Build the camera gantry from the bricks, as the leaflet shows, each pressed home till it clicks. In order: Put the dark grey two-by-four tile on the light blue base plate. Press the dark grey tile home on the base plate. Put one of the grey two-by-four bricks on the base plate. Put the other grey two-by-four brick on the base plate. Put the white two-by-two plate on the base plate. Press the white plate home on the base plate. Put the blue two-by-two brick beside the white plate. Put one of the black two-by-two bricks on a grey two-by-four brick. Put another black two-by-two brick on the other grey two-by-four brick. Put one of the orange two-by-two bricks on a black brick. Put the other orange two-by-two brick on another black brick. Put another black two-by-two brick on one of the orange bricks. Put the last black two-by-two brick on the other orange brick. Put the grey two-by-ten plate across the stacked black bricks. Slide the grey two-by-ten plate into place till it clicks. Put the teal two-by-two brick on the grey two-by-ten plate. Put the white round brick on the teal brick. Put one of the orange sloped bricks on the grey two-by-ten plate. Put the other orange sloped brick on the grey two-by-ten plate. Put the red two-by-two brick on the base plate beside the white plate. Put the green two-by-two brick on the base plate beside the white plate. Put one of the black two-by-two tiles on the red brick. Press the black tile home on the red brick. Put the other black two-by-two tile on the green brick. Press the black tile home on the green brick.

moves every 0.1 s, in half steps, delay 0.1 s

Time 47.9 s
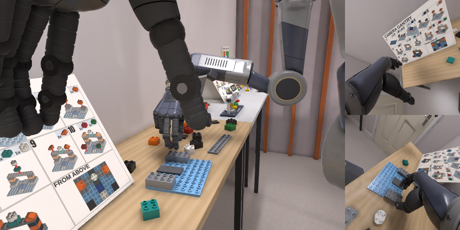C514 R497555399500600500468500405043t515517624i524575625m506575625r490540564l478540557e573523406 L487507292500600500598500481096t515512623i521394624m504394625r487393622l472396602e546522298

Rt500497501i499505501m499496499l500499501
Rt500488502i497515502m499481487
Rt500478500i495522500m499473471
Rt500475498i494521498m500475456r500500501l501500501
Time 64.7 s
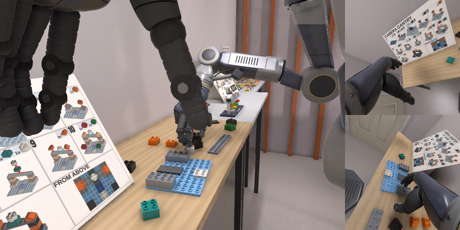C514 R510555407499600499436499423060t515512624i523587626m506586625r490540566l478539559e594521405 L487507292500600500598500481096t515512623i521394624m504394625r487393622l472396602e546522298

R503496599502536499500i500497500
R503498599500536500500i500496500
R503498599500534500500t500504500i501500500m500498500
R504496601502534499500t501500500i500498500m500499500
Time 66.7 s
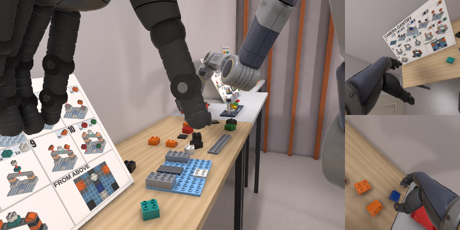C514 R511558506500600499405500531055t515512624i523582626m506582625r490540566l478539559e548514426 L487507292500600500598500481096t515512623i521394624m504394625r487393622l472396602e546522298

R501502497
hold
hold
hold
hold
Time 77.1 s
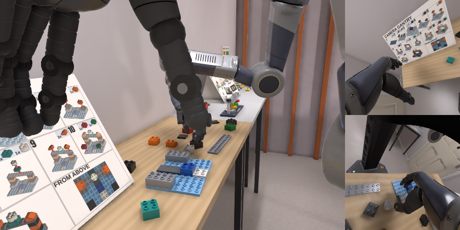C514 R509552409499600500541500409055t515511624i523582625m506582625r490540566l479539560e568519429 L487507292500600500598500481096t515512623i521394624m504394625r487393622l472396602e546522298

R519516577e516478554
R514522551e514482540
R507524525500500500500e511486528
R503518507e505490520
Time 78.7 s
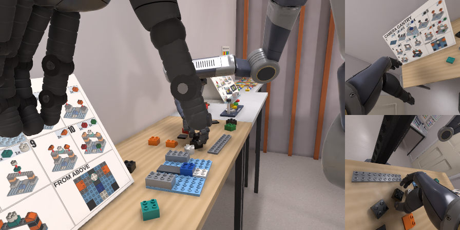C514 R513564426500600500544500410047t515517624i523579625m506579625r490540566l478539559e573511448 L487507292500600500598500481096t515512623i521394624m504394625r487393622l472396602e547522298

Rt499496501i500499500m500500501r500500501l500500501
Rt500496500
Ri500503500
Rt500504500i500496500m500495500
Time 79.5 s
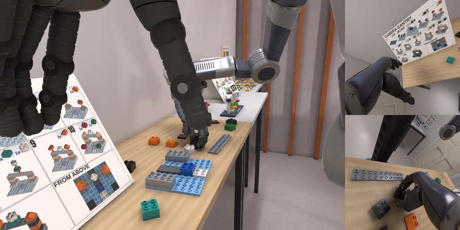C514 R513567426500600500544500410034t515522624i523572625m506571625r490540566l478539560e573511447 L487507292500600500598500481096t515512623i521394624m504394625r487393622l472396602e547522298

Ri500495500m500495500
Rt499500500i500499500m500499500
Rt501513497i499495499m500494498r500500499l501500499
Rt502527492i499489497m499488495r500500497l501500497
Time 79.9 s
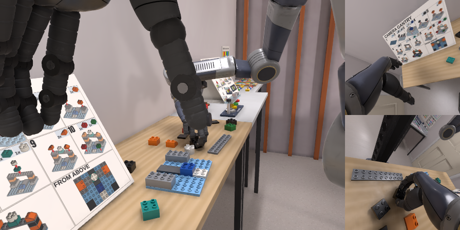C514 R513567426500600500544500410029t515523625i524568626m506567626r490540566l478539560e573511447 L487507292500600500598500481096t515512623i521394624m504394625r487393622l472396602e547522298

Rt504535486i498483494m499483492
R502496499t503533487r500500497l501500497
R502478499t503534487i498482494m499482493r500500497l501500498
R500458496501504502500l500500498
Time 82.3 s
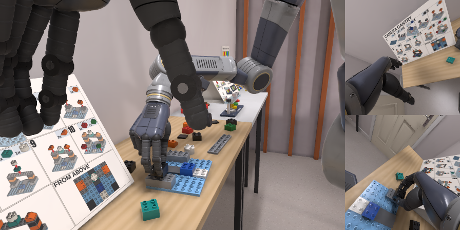C514 R487557369500600500469500405025t515526624i524567625m506566625r490543556l478541551e559516431 L487507292500600500598500481096t515512623i521394624m504394625r487393622l472396602e546522298

hold
R503504503
R502508504500498500500
R501510502
R499508498
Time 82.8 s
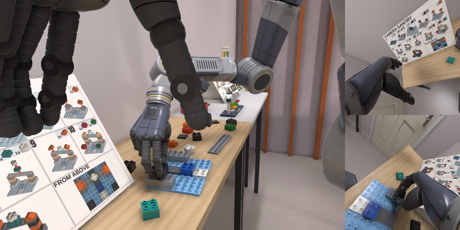C514 R487559370500600500470500405025t515526624i524567625m506566625r490543556l478541551e559516431 L487507292500600500598500481096t515512623i521394624m504394625r487393622l472396602e546522298

R500504500
R500504504
R502504505
R505504506
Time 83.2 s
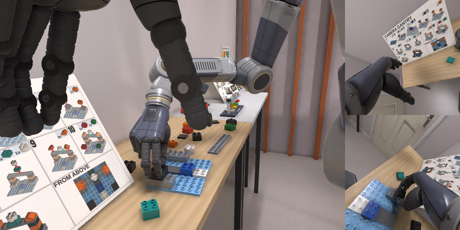C514 R486559370500600499470499405025t515527624i524567625m506567625r490543556l478541551e559516431 L487507292500600500598500481096t515512623i521394624m504394625r487393622l472396602e546522298

R508504503
R508504499
R504504494
R499504494
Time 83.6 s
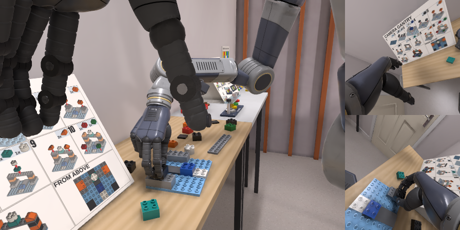C514 R487559370500600499470499405025t515526624i524567625m506566625r490543556l478541551e560517431 L487507292500600500598500481096t515512623i521394624m504394625r487393622l472396602e546522298

R498504501
R500506504
R502514504
R502520504
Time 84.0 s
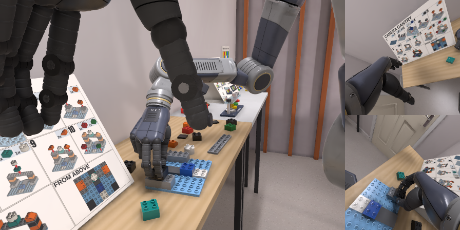C514 R487560370500600499470499405025t515526624i524567625m506566625r490543556l478541551e559517431 L487507292500600500598500481096t515512623i521394624m504394625r487393622l472396602e546522298

R502518504
R502516504
hold
hold
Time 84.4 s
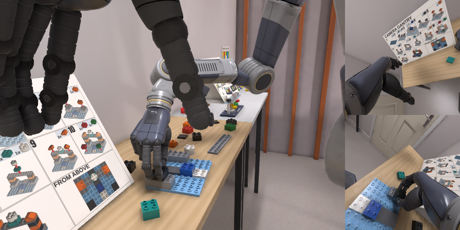C514 R487561370499600499470499405025t515526624i524567625m506566625r490543556l478541551e560517430 L488507292500600500598500481096t515512623i521394624m504394625r487393622l472396602e547522298

R502506504t502527491i498487496m500487495
R502498504t501509498i499496499m500495499
R502498504t500499500i500501500m500501500
R503494501t500498500i500502500m500502500
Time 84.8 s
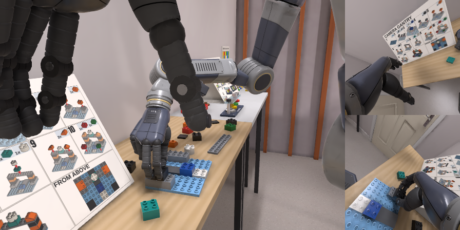C514 R486560370500600500470500405028t515525624i523568625m506567626r490543556l478541551e559517430 L487507292500600500598500481096t515512623i521394624m504394625r487393622l472396602e546522298

R504474500t500497500i500503500m500503500
R507454506t500497500i500504500m500504500
R516448535501496502500t500489500i500511500m500511500r500498504l500500503
R526454563500492500500t500489500i500511500m500512500r500499504l500499503
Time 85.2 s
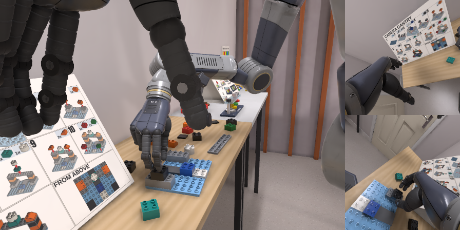C514 R487554371500600500470500404035t515521624i523572625m506571625r490543556l478541551e559516431 L487507292500600500598500481096t515512623i521394624m504394625r487393622l472396602e546522298

R533472584500490500500r500498507l501498506e535500519
R538492595502488499500t500497500l501499503
R542502597501488497500r500500504l500500503
R542504597501488497500r500500502l500500502
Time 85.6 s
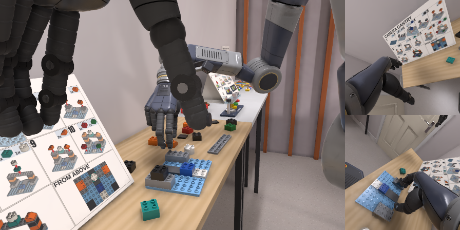C514 R495549393499600500479500402055t515512624i523581625m506582626r490541563l478540557e570517434 L487507292500600500598500481096t515512623i521394624m504394625r487393622l472396602e546522298

R542506597501488497500r500500502
R542508597500488500500
R540508598500488500500r500500502l501500501e526492523
R540506598501488497500
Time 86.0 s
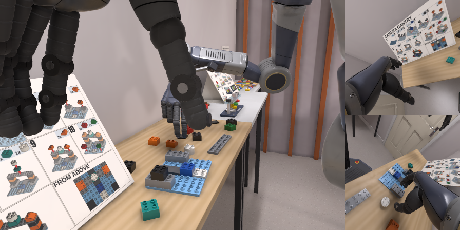C514 R504550414499600500487499401055t515512624i523581625m506582626r490541565l478540559e577517436 L487507292500600500598500481096t515512623i521394624m504394625r487393622l472396602e546522298

R541508600501488497500
R539510596502488499500
R538516588502488499500
R532520576502490499500
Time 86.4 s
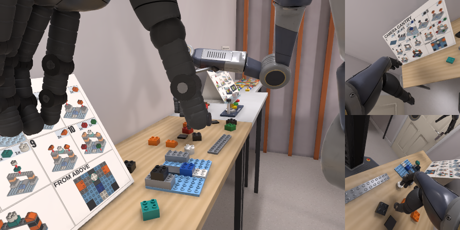C514 R511552433499600500495500400055t515512624i523581625m506582626r490541566l479540559e580515441 L487507292500600500598500481096t515512623i521394624m504394625r487393622l472396602e546522298

R520524550500494500500
R511526524
R506518508
R503508501502500499500
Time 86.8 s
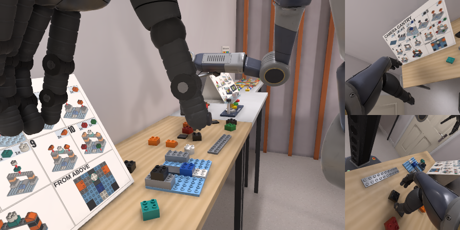C514 R515558443500600500499500400055t515512624i523581625m506582626r490541566l479540559e582513444 L487507292500600500598500481096t515512623i521394624m504394625r487393622l472396602e546522298

hold
R501500497
hold
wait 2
R502516499t500505500i500495500m500495500
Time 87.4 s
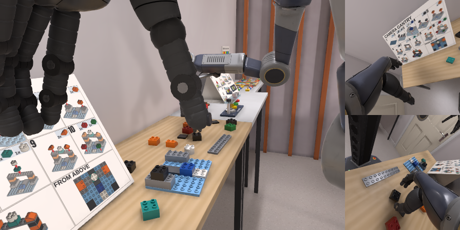C514 R515558443500600500499500400055t515512624i523581625m506582626r490541566l479540559e582513444 L487507292500600500598500481096t515512623i521394624m504394625r487393622l472396602e546522298

R501534497
R501538497t500505500i500495500m500495500
R502532499t500504500i500495500m500495500e500498500
R502518499500500500500t500504500i500495500m500495500
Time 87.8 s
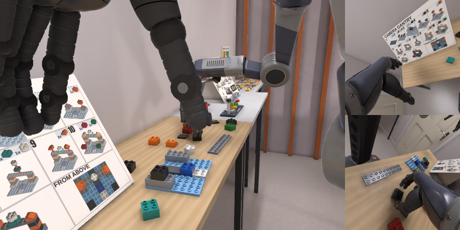C514 R515564443500600500499500400046t515516624i523577625m506577626r490541566l479540559e581514443 L487507292500600500598500481096t515512623i521394624m504394625r487393622l472396602e546522298

Rt500504500i500496500m500495500
Rt500504500i500496500m500495500
Rt500504500i500496500m500495500
Rt500504500i500496500m500495500
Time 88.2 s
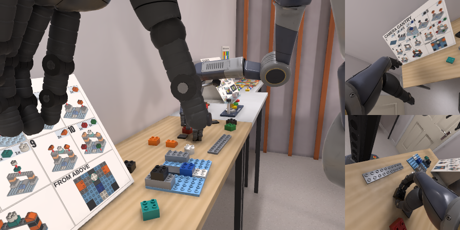C514 R515567443500600500499500400035t515521624i523571625m506571626r490541566l479540559e582513443 L487507292500600500598500481096t515512623i521394624m504394625r487393622l472396602e547522298

Rt500504500i500496500m500494500
Rt499500500i500496500m500494500
R502496499t500506499i500498500m500497499
R502480499t501520495i499493498m500492496r500500497l500500498
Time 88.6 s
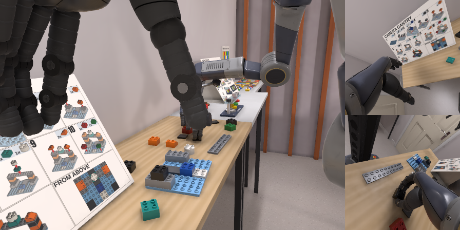C514 R515567443500600500499500400029t515522625i523566625m506565626r490541566l479540559e582513443 L487507292500600500598500481096t515512623i521394624m504394625r487393622l472396602e547522298

R500462496t503534488i498487495m500487493
R494450476500506500500t503535486i498484494m499484492r500500497l501500497
R484446455500510500500t503535486i498483494m499482492r500500497
R472458434500514500500t503534487l501501498
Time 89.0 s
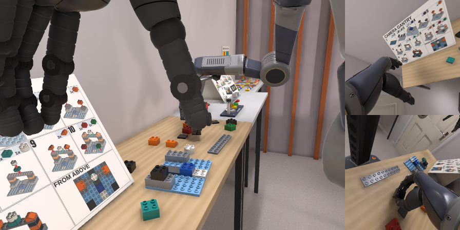C514 R514560441500600500497500400025t516526624i523567625m506566625r490541564l479540557e582514443 L487507292500600500598500481096t515512623i521394624m504394625r487393622l472396602e547522298

R466474421500516500500r500500497l500500498
R466486415500518500500r500500497l500500498
R466490415498518501500e488512474
R466494415498518501500r500501497l500501498e488510479
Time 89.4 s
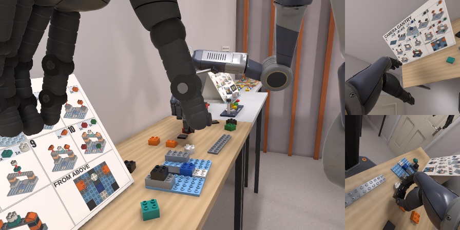C514 R507553424500600501485501401025t516526624i523566625m506566625r490540560l479540554e580517437 L487507292500600500598500481096t515512623i521394624m504394625r487393622l472396602e547522298

R467498416500518500500
R470506424501516502500
R475512435499512503500r500501498l500501499
R484518459498508501500
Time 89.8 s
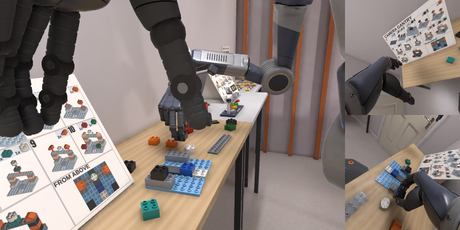C514 R499553406501600500472501404025t516526624i523566625m506566625r490541558l479541552e577519432 L487507292500600500598500481096t515512623i521394624m504394625r487393622l472396602e546522298

R494520481
R499516494501502502500
R502508499
hold
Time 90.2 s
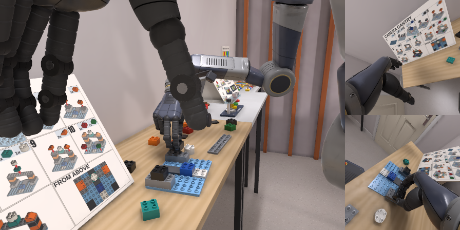C514 R497557400500600500468500405025t516526624i523566625m506566625r490542556l478542551e576520429 L487507292500600500598500481096t515512623i521394624m504394625r487393622l472396602e546522298

hold
hold
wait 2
R502504499500496500500
R501510497500494500500
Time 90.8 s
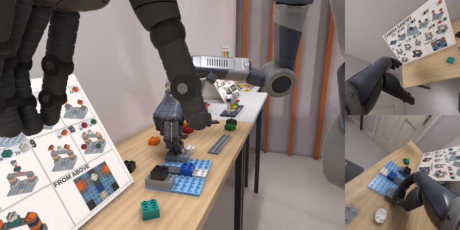C514 R497558400500600500470500405025t516526624i523566625m506566625r490542556l478542551e576520429 L487507292500600500598500481096t515512623i521394624m504394625r487393622l472396602e546522298

R501510497
R501508497
R504506498
R507502501
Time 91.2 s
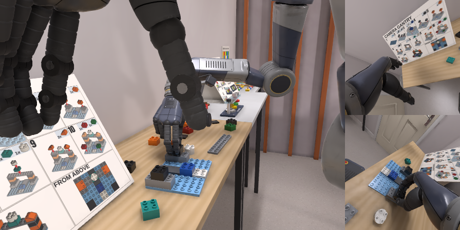C514 R497559400500600500471500404025t515526624i523566625m506566625r490542556l478542551e576520429 L487507292500600500598500481096t515512623i521394624m504394625r487393622l472396602e546522298

R506502504
R501502506
R496502506
R494502501
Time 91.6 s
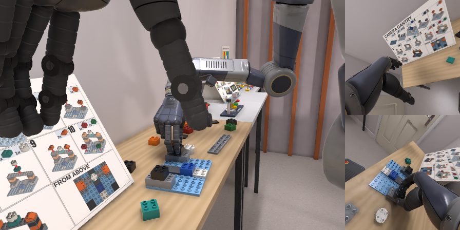C514 R497560400500600500471500404025t515526624i523566625m506566625r490542556l478542551e576520429 L487507292500600500598500481096t515512623i521394624m504394625r487393622l472396602e546522298

R498502495
R504502494
R507502497
R507506501
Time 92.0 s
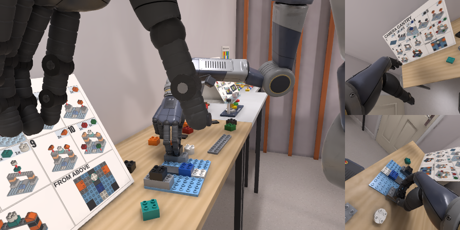C514 R496560400500600500471500404025t515526624i523566625m506566625r490542556l478542551e576520429 L487507292500600500598500481096t515512623i521394624m504394625r487393622l472396602e546522298

R505514502
R503520501
R503518501
hold
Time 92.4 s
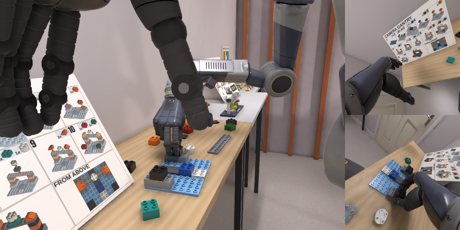C514 R496561400499600500471500404025t515525624i523566625m506565625r490542556l478542551e576520429 L487507292500600500598500481096t515512623i521394624m504394625r487393622l472396602e546522298

hold
R505506502t503527491i499487497m500487495r500501500
R505500502t501509498i500496499m500495499
R503498501t500499500i500501500m500501500r500499500
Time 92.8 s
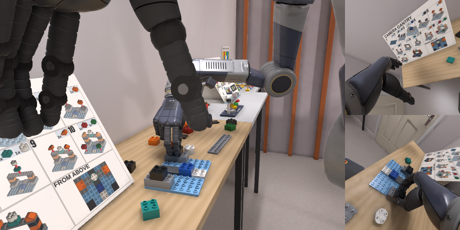C514 R496560400500600500471500404026t515525624i523567625m506566625r490543556l478542551e576520429 L487507292500600500598500481096t515512623i521394624m504394625r487393622l472396602e546522298

R504494500t500498500i500502500m500502500r500499500
R504476500t500497500i499503500m500503500
R501456506t500497500i500504500m500503500
R485450531t500489500i500512500m500511500r500500503l500499501
